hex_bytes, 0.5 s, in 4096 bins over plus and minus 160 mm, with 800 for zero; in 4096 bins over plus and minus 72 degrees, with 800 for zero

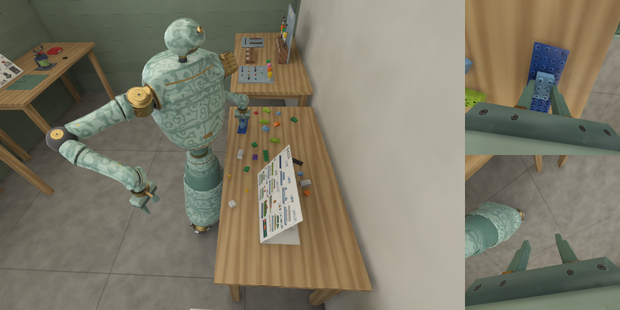R -391 864 480, 0 100 -1, -35 -1 -94, 50. L 44 1057 1252, 2 100 0, -99 2 17, 31. Base. Camera 1087, -2 74 67, 100 3 0

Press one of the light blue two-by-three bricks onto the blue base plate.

8008008008008008008BA8048027E77FF7FB80FFE1800800800
